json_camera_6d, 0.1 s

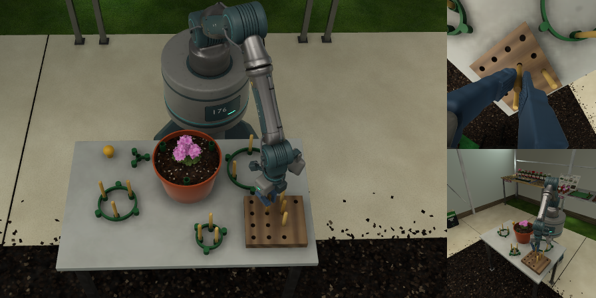R 150 159 1773, -1 58 82, 77 -52 38, 10. Base. Camera 1657, 2 -58 -82
{"arm": {"position": [0.150, 0.159, 1.773], "rotation": [-0.637, -0.633, 0.440, 0.771, -0.515, 0.375], "gripper": 0.010}, "base": [0.000, 0.000, 0.000]}

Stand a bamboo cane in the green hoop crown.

{"arm": {"position": [0.128, 0.130, 1.735], "rotation": [-0.636, -0.634, 0.439, 0.771, -0.514, 0.375], "gripper": 0.000}, "base": [0.000, 0.000, 0.000]}
